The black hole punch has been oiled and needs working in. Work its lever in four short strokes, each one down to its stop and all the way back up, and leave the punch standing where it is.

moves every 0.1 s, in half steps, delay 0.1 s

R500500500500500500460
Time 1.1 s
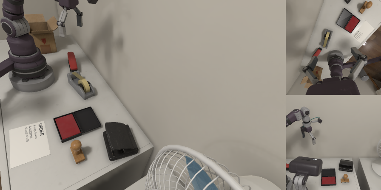C542 R453561377500600500483500401092e411529393

R510504487499502496460
R526510469495506491460
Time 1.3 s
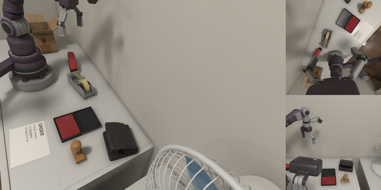C542 R453561377501600500482500402089e411529393

R545520445492510483460
R562530425491516477460
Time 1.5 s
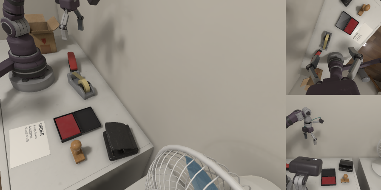C542 R457562373505600498480499402074e413530391

R572538413488518472460
R575544407486520470460
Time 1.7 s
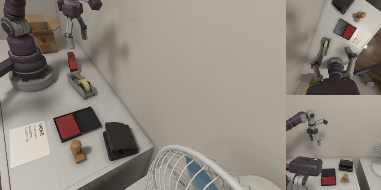C542 R463565366512599495475498403056e416532388

R575550407486518468460
R574554409486518468460
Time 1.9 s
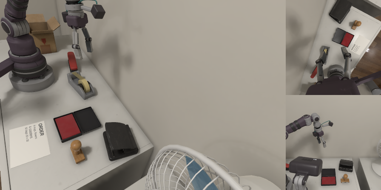C542 R469570358520597490469497405038e419535385

R572562413486520468462
R570568414486520468500
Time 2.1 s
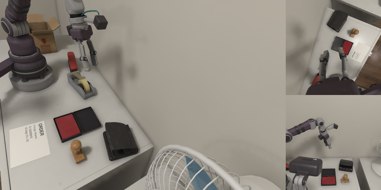C542 R476575350528595485463496407020e422539382

R567574420486520468500
R562580423486520468500
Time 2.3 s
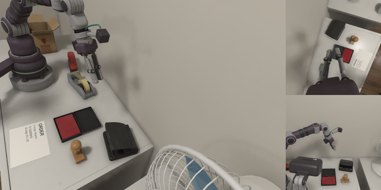C542 R481581343536591479458496410002e425543378

R558586429486520468500
R555594433486518468500
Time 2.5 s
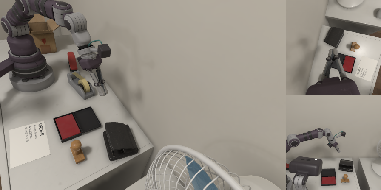C542 R487589337543587474452497412000e427547376

R546592441488518470500
R538584453489516474500
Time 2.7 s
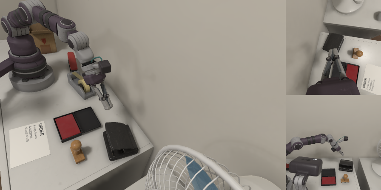C542 R491597331549581468447498415000e429553373

R526566467490512481500
R519548478492508487500
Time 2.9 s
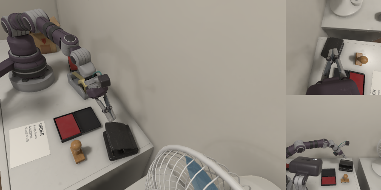C542 R494603328552577464444499417000e431557372

R511530489495506491500
R507516495
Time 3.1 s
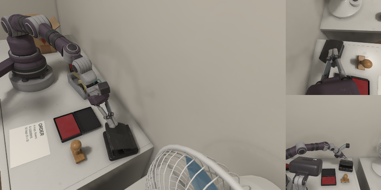C542 R495607326554575461442499419000e431560371

hold
hold
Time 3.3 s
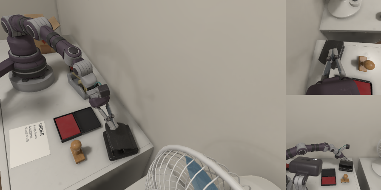C542 R495607326554575461441500419000e432561371

hold
R502524500
R502548500
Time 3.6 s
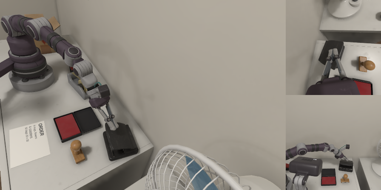C542 R495607326554574461441500419000e432561371

R500558498
R496554497
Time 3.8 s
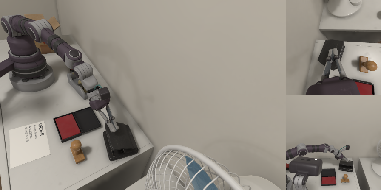C542 R495612326554575461441500419000e432564371

R492544497
R490540497
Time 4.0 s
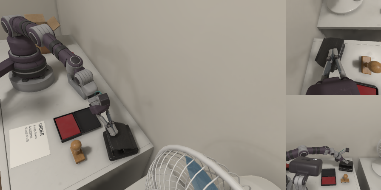C542 R495616326554574460441500419000e432566370

R492534499
R496530499
